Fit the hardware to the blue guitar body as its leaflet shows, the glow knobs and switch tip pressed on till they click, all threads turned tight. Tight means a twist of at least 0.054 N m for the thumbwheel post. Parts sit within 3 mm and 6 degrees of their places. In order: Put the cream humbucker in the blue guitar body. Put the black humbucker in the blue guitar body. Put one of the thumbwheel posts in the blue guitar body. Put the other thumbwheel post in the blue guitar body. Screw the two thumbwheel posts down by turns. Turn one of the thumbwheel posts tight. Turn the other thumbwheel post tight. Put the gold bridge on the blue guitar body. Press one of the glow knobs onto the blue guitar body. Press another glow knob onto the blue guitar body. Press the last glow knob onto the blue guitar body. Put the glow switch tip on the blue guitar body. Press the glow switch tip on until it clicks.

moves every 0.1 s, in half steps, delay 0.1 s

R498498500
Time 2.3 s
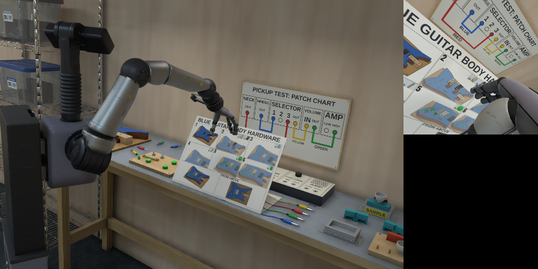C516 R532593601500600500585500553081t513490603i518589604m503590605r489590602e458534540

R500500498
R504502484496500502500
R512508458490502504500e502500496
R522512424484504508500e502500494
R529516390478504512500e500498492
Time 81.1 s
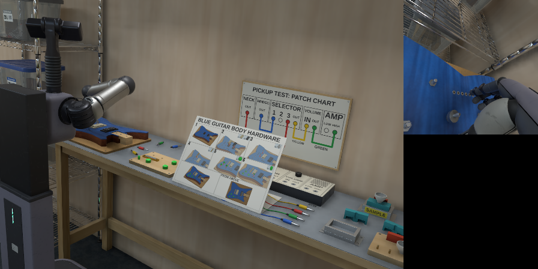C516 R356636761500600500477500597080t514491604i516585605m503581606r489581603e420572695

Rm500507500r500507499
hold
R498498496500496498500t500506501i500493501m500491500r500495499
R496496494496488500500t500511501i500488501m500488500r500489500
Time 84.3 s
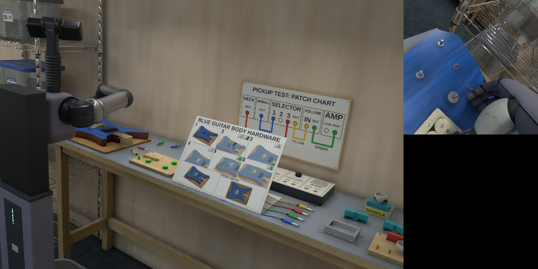C516 R359639762510597478420521557055t513505605i518573605m503573605r489573602e417589701

R486500422
R528500488
R558498550
R575500594
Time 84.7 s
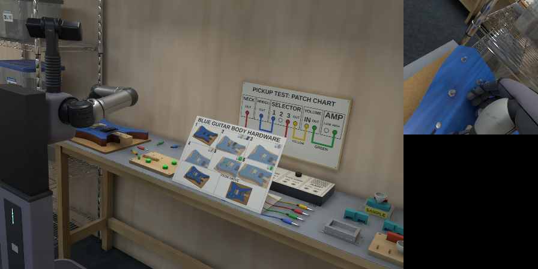C516 R356639752509597478420520556055t513505605i518573605m503573605r490578602e423586697

R587500615r499493500e460530526
R595500623m498494500r500498500e440532534
R571500604m500499500
R526500568r498498500
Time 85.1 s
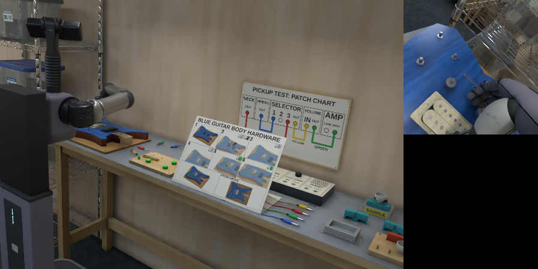C516 R368638768509597477419520556056t513505605i518573605m504575605r492579602e418590700

R480502516r499497500
R442502458
R419500412e546478478
R409498383e554474472
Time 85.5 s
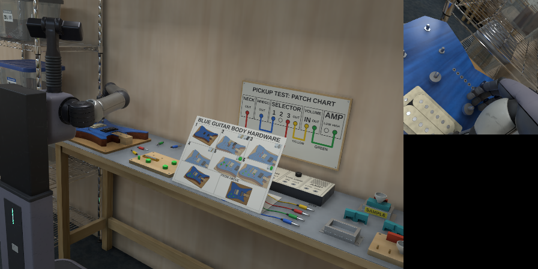C516 R366639771509597477420521556056t513505605i518573605m504574605r490573602e412591703

R419500378e552476470
R449498388
R486500422
R528498488
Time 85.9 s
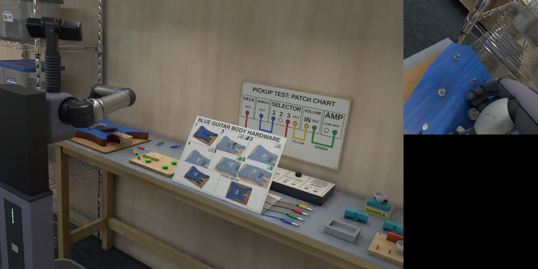C516 R355639753510597478420521557056t513505605i518573605m504573605r490573602e421587699

R556500550
R575500592
R587500613e460534528
R595500621m498494500
